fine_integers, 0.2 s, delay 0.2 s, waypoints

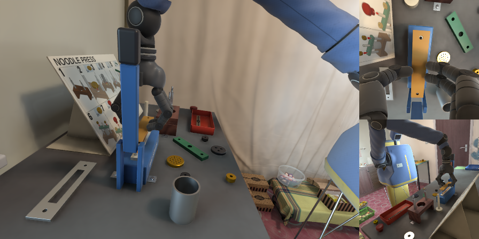R 722 43 108, -3 -1 -100, -97 -23 4, 26, tips 0 -25 159, 15 23 161, -15 23 160. Base. Camera 525 463 316, 21 -91 -36, -96 -27 12
72188,4295,10844,24381,-19322,-289,2593,0,-2533,15905,1517,2308,16052,-1517,2312,16038,0,0,0

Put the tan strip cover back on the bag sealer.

72172,4251,9895,24431,-19351,-261,1096,0,-1778,15554,1517,1695,15811,-1517,1700,15795,5,-2,-6
